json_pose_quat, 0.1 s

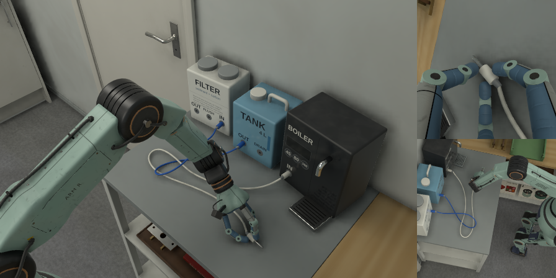R 526 -72 17, 8 -71 -70, -7 70 -72, 23, tips 0 -21 147, 17 7 146, -17 7 146. Camera 132 -526 943, 38 63 -68, 83 -55 -4
{"arm": {"position": [0.526, -0.072, 0.017], "rotation": [0.024, -0.048, 0.920, -0.387], "gripper": 0.023, "thumb": [0.000, -0.021, 0.147], "index": [0.017, 0.007, 0.146], "middle": [-0.017, 0.007, 0.146]}}

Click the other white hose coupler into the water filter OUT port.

{"arm": {"position": [0.525, -0.073, 0.014], "gripper": 0.015, "thumb": [0.000, -0.015, 0.147], "index": [0.013, 0.008, 0.147], "middle": [-0.013, 0.008, 0.147]}}
